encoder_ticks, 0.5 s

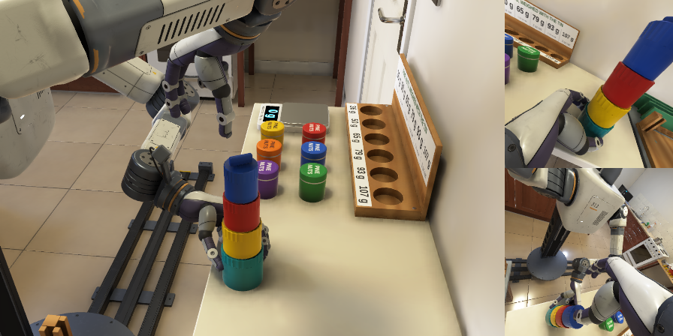R joints 128 49 -113 93 -29 95 91, 435 -208 294, 1 0 -100, -68 73 -1, 74, tips 15 2 124, 24 91 126, 6 91 126, -10 41 64, -22 40 58. L joints 52 8 -90 105 -14 -70 150, 483 -198 36, 32 -83 -46, -93 -36 0, 58, tips 16 -11 124, 24 -84 125, 6 -84 125, -11 -43 56, -22 -42 51. Torso joints 633. Base. Camera 480 -784 582, 3 84 -54, 100 -4 0
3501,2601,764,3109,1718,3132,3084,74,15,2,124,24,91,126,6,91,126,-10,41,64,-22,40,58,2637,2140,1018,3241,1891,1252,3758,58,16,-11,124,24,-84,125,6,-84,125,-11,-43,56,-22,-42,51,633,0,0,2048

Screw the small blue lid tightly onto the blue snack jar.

3498,2594,786,3126,1727,3189,3029,74,15,2,124,24,91,126,6,91,126,-10,40,66,-21,39,59,2637,2140,1018,3240,1890,1253,3759,43,17,-27,122,23,-75,124,6,-76,124,-10,-43,56,-22,-42,51,633,0,0,2048
